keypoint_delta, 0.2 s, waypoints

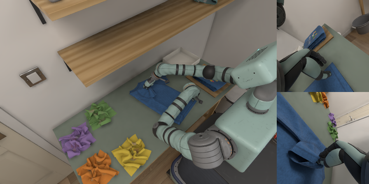R 4 888 738, -17 95 27, -85 0 -53, 0, tips 13 34 104, 18 41 105, 3 40 106. L 324 902 638, 0 100 0, -64 0 -77, 26, tips 13 -20 105, 18 -58 106, 3 -58 105. Base. Camera 1720, -5 78 62, 100 7 0

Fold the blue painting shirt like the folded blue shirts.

R504512508503502496503502496t505535479i496476486m501488493 L500500500t500500500i500500500m500500500 B500500500
